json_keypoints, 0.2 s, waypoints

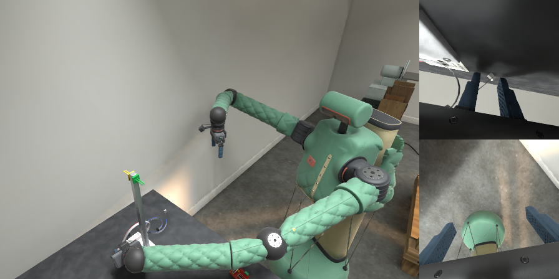R 646 -224 1021, 0 0 -100, 0 -100 0, 110. L 1178 94 800, 38 -73 -57, 89 46 0, 28. Camera 1009 829 1737, -25 -83 -50, -96 28 1
{"right": {"points": [646.2, -224.3, 1141.1, 646.0, -159.3, 1021.1, 645.7, -289.3, 1021.1]}, "left": {"points": [1132.8, 181.0, 868.4, 1199.6, 104.9, 799.7, 1157.0, 82.8, 799.5]}}

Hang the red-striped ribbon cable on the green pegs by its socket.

{"right": {"points": [646.8, -224.2, 1141.3, 646.7, -159.2, 1021.2, 646.4, -289.2, 1021.3]}, "left": {"points": [1135.1, 178.4, 864.9, 1201.2, 102.4, 795.5, 1158.6, 80.5, 795.5]}}
